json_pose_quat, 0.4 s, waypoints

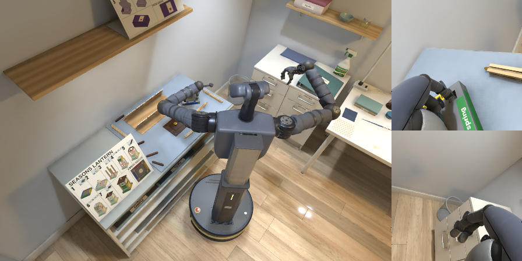R 562 -350 285, 0 0 -100, 92 39 0, 44, tips 16 17 124, 24 76 126, 6 76 125, -10 41 66, -22 39 60. L 612 267 38, 0 0 -100, -96 -29 -1, 46, tips 13 -6 125, 15 -88 125, 6 -45 63, -10 -43 56, -22 -42 51. Base. Camera -785 255 1415, 61 0 -79, 5 -100 4
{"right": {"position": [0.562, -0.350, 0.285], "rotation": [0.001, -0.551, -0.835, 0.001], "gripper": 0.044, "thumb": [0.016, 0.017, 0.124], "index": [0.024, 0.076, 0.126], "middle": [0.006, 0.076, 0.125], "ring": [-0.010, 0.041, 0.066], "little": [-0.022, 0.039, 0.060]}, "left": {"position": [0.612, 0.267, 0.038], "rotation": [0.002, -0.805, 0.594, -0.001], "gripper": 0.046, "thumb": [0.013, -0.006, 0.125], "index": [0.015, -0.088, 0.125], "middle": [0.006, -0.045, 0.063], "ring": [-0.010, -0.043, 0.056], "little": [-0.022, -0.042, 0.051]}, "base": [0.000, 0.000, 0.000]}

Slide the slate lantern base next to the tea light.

{"right": {"position": [0.561, -0.351, 0.285], "rotation": [0.000, -0.551, -0.835, 0.001], "middle": [0.006, 0.077, 0.125]}, "left": {"position": [0.608, 0.261, 0.038], "rotation": [-0.002, -0.815, 0.579, -0.002], "gripper": 0.031, "thumb": [0.026, -0.039, 0.120], "index": [0.017, -0.054, 0.120], "middle": [0.007, -0.045, 0.062], "ring": [-0.011, -0.043, 0.056], "little": [-0.021, -0.042, 0.051]}}
